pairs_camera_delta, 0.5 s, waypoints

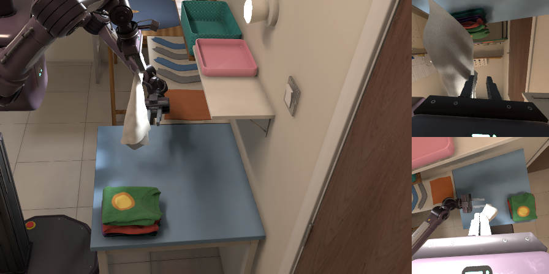R -207 -231 1400, 20 64 74, 4 75 -66, 2. L -195 -53 1586, 0 68 -73, 100 -6 -5, 28. Base. Camera 1203, 9 -77 -63

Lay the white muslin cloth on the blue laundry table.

R: position x=+0 y=+0 z=+0 grip=+1 | L: position x=-2 y=+7 z=-7 | base forward=+0 left=+0 turn_left=+0.0
